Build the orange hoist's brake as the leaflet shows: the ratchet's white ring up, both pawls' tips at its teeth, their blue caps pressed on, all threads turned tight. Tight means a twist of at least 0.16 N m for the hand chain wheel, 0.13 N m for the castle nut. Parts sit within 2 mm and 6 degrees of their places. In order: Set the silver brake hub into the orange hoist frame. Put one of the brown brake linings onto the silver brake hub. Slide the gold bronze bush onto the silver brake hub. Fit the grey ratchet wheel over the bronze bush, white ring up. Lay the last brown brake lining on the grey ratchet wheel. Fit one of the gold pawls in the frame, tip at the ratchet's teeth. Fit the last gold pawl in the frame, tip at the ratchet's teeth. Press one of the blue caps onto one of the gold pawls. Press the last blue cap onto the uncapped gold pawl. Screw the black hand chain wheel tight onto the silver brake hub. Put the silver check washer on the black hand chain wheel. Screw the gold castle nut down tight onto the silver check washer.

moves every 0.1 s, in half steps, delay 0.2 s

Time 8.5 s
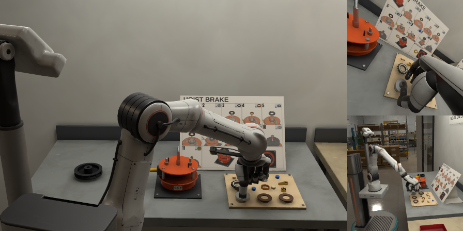C522 R561699574500600500525500597016t524540655i524593657m509562605r486557594l470556585e486592480

hold
R499502498
Rt500505500i500498501
Rt500508500i500496501
Rt500506500
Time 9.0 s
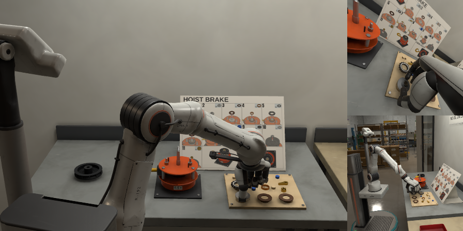C522 R561702574500600500525500597016t524541655i524593656m509562605r486557594l470556585e487592481

Rt500498499i500495500
Ri501495500
Ri500495500
Rt501500500i500500501
Rt501505499i501498499m500500498r500500498l500500498
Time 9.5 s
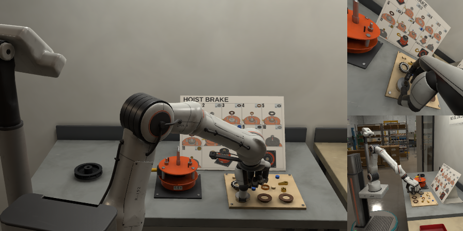C522 R561702574500600500525500597010t524543654i525586656m509562605r486557594l470556585e487592481

Rt501510497i501494497m500499495r500500496l500500496
Rt501511496i501491496r500500496l501500496
Rm500500495r500500496l501501496
R499500498499500498500t501510497i502490497m500500495r500500496l501501496
Rm500500496r500501496
Rm500500496r500501496l500501497
